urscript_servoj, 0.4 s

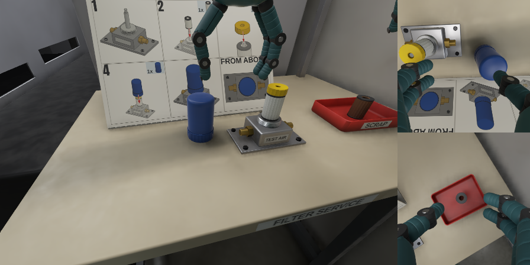R joints 67 78 -41 98 -107 87 -40, 553 -394 201, 37 -11 -92, -28 -96 1, 52, tips 0 -35 145, 12 34 147, -12 34 146. L joints 97 20 -66 71 84 -95 -12, 493 -60 139, 1 0 -100, -13 99 -1, 80, tips 0 49 146, 12 -48 147, -12 -48 146. Torso joints 472. Base. Head 0 35. Camera 196 0 220, 82 0 -58, 0 -100 0
servoj([1.1699, 1.3527, -0.7085, 1.7094, -1.8744, 1.5195, -0.6962]) # right
rq_move(151) # right
set_thumb([0.000, -0.035, 0.145]) # right
set_index([0.012, 0.034, 0.147]) # right
set_middle([-0.012, 0.034, 0.146]) # right
servoj([1.6875, 0.3459, -1.1476, 1.2395, 1.4605, -1.6594, -0.2170]) # left
rq_move(94) # left
set_thumb([0.000, 0.049, 0.146]) # left
set_index([0.012, -0.048, 0.147]) # left
set_middle([-0.012, -0.048, 0.146]) # left
set_torso([0.472])
set_base([0.000, 0.000, 0.0000])
set_head([-0.0007, 0.6178])

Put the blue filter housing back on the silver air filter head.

rq_move(150) # right
servoj([1.6088, 0.4870, -1.1237, 1.3876, 1.4470, -1.6692, 0.0440]) # left
rq_move(93) # left
set_base([0.000, 0.000, -0.0003])
